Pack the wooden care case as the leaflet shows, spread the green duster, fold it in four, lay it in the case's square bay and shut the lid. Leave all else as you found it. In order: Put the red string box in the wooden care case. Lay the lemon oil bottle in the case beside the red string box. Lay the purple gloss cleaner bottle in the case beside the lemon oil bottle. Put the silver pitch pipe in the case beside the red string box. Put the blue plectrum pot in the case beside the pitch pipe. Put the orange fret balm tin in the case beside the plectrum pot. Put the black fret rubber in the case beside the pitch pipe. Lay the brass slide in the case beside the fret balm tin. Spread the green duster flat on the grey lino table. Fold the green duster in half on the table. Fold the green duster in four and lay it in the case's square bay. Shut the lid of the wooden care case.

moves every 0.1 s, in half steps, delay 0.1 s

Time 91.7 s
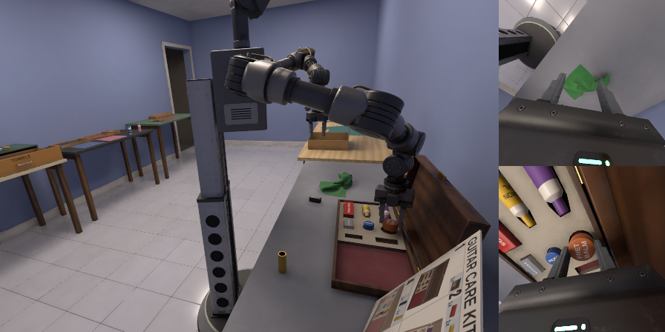C518 R616623443500600500583500444045e577523408 L587574583500600500598500522059e580474635

hold
R498506500
R498512500
R498520500
R500522500
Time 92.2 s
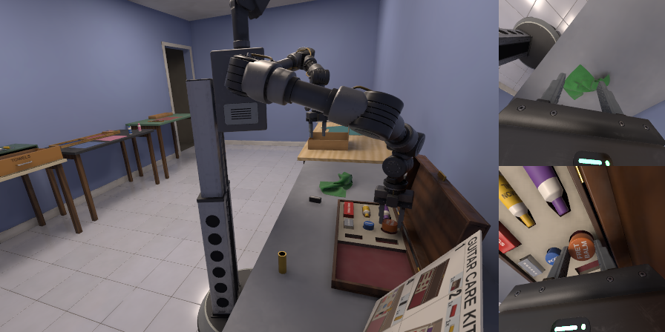C518 R615625444500600500583500444045e577524409 L587574583500600500598500522059e580474635

R500520502
R500516502
hold
hold
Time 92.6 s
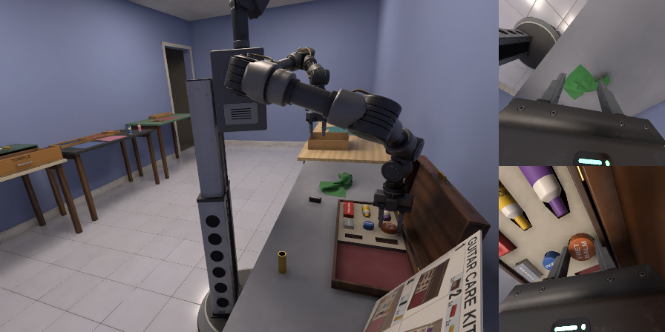C518 R615629444500600500583500444045e577526410 L587574583500600500598500522059e580474635

hold
R500500498500500500510
R500500500500500500509
hold
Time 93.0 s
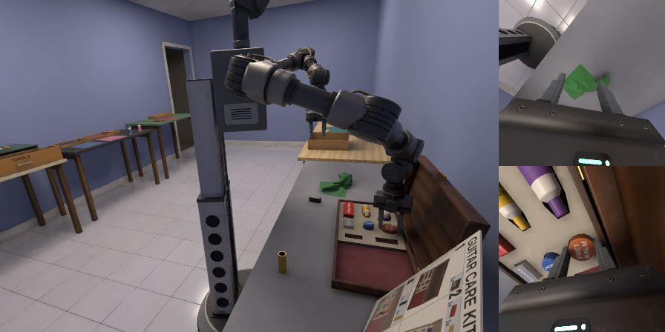C518 R615629444499600500583501444052e577526410 L587574583500600500598500522059e580474635

hold
R506500496
R506492496
R504480498
